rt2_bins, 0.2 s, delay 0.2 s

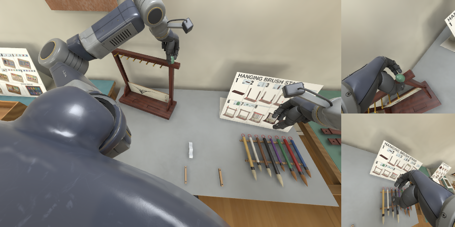R 442 -159 341, -1 0 -100, 100 0 -1, 28, tips 15 25 125, 24 68 126, 6 68 126, -10 40 66, -22 39 60. L 506 309 369, 0 0 -100, -99 -16 0, 28, tips 16 -25 124, 24 -68 125, 6 -69 125, -10 -40 63, -22 -39 57. Base. Head 34 57. Camera 91 39 675, 45 30 -84, 55 -83 0

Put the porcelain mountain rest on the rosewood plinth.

0 128 128 128 128 128 128 181 128 128 128 128 128 128 128 128 128 128 128 128 128 128 128 128 128 128 129 128 176 204 127 124 128 128 132 128 128 131 128 128 128 129 128 128 129 128 128 128 128 128
